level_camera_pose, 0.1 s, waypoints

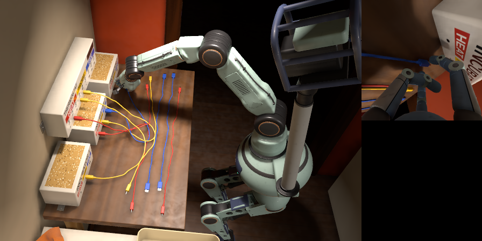R -168 1107 1182, -21 86 46, -33 -51 80, 39, tips 0 28 103, 23 14 147, -23 13 147. Base. Camera 1129, 5 74 67, 100 -7 0
R458777545479586546467449580039t500500500i500500500m500500500 B500500500

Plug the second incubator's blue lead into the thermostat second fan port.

R458779545480587546467450580038t500500499
